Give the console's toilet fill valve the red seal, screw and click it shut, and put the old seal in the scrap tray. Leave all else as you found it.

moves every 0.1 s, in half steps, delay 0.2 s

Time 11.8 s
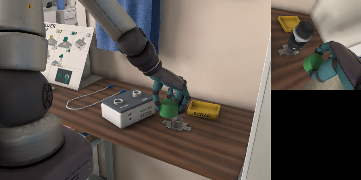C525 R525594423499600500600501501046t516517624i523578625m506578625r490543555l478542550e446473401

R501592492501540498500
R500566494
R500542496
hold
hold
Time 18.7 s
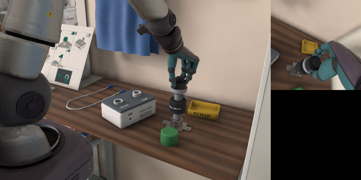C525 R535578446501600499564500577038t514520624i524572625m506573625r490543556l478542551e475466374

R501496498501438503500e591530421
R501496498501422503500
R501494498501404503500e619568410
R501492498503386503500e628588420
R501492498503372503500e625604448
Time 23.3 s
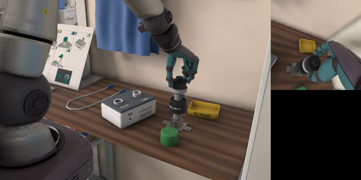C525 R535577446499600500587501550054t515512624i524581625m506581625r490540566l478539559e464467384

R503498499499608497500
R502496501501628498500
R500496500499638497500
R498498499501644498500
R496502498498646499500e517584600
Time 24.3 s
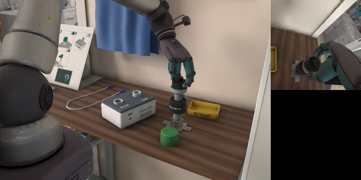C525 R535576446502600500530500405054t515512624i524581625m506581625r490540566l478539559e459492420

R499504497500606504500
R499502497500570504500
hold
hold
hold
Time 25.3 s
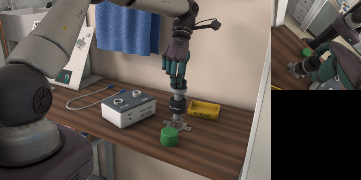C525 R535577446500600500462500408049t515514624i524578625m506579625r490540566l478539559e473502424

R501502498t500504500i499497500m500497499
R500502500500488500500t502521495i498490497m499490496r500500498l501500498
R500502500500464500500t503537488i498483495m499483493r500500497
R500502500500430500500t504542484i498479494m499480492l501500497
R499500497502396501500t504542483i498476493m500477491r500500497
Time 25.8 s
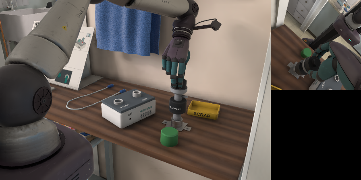C525 R535577446500600500468500405039t516520624i524574625m506574625r490540564l479539558e472502424

R499500497500372500500r500500497l501500498
R500500496500360500500r500500497l500500498
R501500498498356499500r500500497l500500498
R501500498500354500500
R501500498500354500500r500501497l500501498
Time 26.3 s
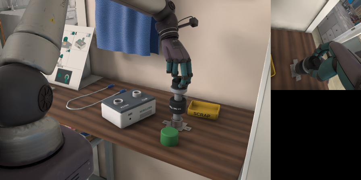C525 R535577446500600500550500413038t516520624i525573625m506573625r490540560l479539555e456488418

R501500498500354500500
R501500498501358498500
R499500497501366498500m499479492r499501499l500501498
R499500497503376499500
R499500497502396501500
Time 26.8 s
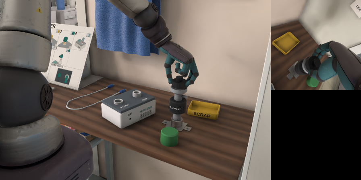C525 R535577446499600499600501506037t516520624i525572625m505573625r490541557l478541552e453472399

R499500497502416501500r500502499l500501500
R501500498500430500500
R501500498500438500500e572490430
R501500498502440501500
R502500496502440501500e583502424
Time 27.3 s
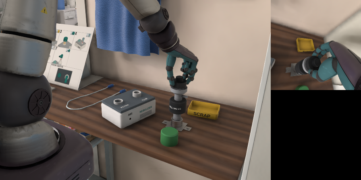C525 R535577446500600499582501557037t516520624i525572625m505573625r490543556l478542551e467466382

R502500496502440501500
R501498498502440501500e589516420
R501498498501442503500
R501498498501432503500e599538417
R501498498500414504500
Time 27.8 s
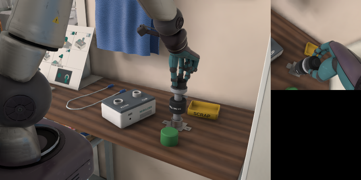C525 R535577446501600499551501586037t516520624i525572625m505573625r490543556l478542551e483468366

R501496498503396503500e625578411
R501496498503380503500
R501494498503368503500
R501494498502360505500
R501494498500356504500
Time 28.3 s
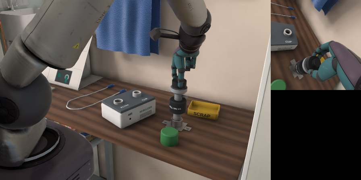C525 R535577446502600499480502598037t516520624i525572625m505572625r490543556l478542551e507483351

R501494498501356503500
R501494498501356503500t502542483i496477493m501479492
R501496498499356502500
R501496498498358504500
R501496498497374501500
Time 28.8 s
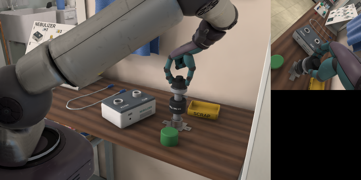C525 R535577446501600501406501533038t516520624i524573625m506573625r490543556l478542551e523504363

R501496498497398501500
R501494498497434501500
hold
hold
hold
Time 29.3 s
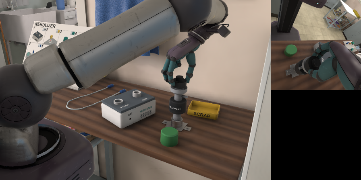C525 R535577446500600500405500468038t516520624i524573625m506573625r490543556l478542551e523512380

hold
Rt501533489i497482495m500484494
R501492498t500512498i499494499m500494499
Rt500499500i500501500m500501500
R501494498500504500500t500497500i500503500m500503500
R499494497500526500500t500495500i500504500m500504500
R499496497500556500500t500490500i500509500m500508499r500498503l501498503
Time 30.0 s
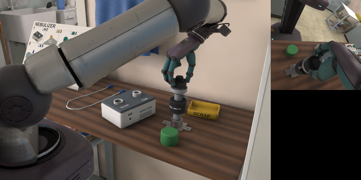C525 R535576446500600500406500467043t515518624i524576626m506576626r490543556l478542551e523512380

R499498497500592500500t500494500i499508500m500506499l500499503
R499500497500620500500t500498500i499502500m500502500r500498507l501498505
R499498497502636501500m500499500r500500504l500499503
R499498497502644501500i500497500r500500503
R498498499502646501500t500501500r500500502l500500502
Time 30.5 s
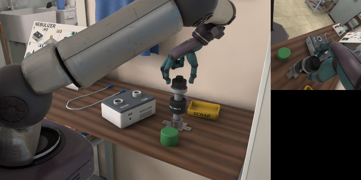C525 R535576446501600499404501528055t515512624i523582626m506582626r490541562l478540556e523504366

R498500499502646501500r500500502
R496500498502646501500r500500502
R497500497502646501500r500500502l501500502
R499502497500640500500
R500502496501632498500r500499501
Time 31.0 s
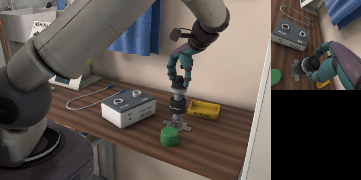C525 R535576446500600499475501597054t515512624i523581626m506581625r490541565l478539558e508484352

R499500497501614498500
R499496497503592497500e386440579
R501494498503576497500e402460575
R501494498502566496500
R501496498501562498500e409480580
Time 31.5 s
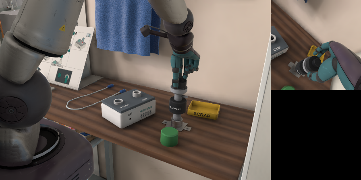C525 R535577446499600500554501584054t515512624i523581626m506581625r490540566l479539560e484468366

R498496499501562498500e409488580
R499496497501562498500
R499494497501562498500e420504573
R501496498500562500500
R501498498498570499500e435516569
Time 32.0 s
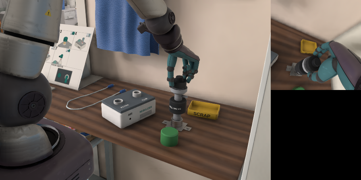C525 R535577446499600500582500557054t515512624i523581626m506581625r490540566l479539560e467466381

R503498499498590499500
R500496500499610497500
R500496500499628497500
R500498500499638497500
R498500499499644497500
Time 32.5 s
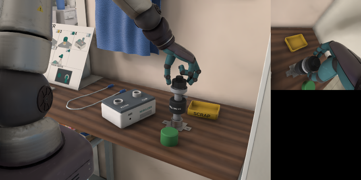C525 R535576446499600500600501495054t515512624i523581626m506581625r490540566l479539560e453472398

R498502499500646500500
R496502498500646500500
R496504498501646503500
R497504497501646503500
R499504497500642504500
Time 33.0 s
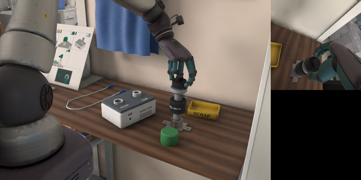C525 R535576446502600500538500408054t515512624i523581626m506581625r490540566l479539560e455488418

R499504497500626504500
R499504497500604504500
R499502497500566504500
R499500497501534503500
R499500497501512503500
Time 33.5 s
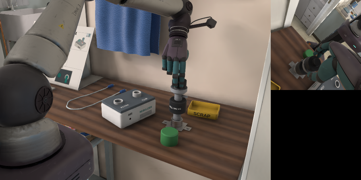C525 R535576446501600499464500407054t515512624i523581626m506581625r490540566l479539560e471502425

hold
hold
hold
hold
hold
